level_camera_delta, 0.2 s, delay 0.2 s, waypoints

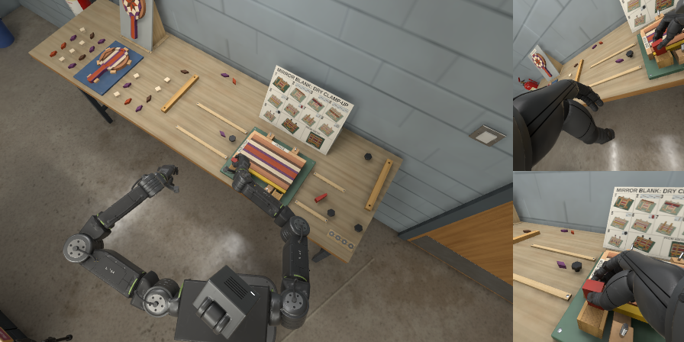R -107 1250 591, -50 77 41, 55 -8 83, 12, tips 12 26 104, 20 51 105, 4 50 105, -9 36 47, -19 36 43. L -352 1125 448, 0 100 0, -8 0 -100, 40, tips 13 -13 105, 20 -66 105, 6 -65 105, -8 -34 55, -18 -33 50. Base. Camera 1355, 0 92 39, 100 0 0

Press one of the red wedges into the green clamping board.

R504510498505500507488t503525490i498487495m500489495r500500500l501499501 L500500500500500500501t500500500i500500500m500501500r500500500l500500499 B500501500
